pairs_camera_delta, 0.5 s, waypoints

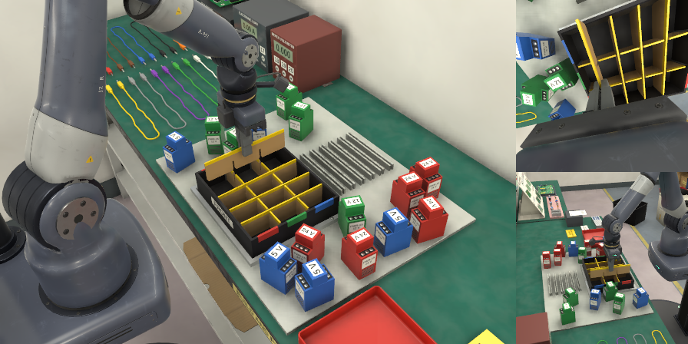R -26 -49 1046, 7 75 65, 52 53 -67, 2. Base. Camera 756, -7 -76 -65

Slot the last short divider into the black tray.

position x=+2 y=+21 z=+21 rotation rx=-0.3 ry=-0.5 rz=+0.5 grip=-2 | base forward=+0 left=+0 turn_left=+0.0
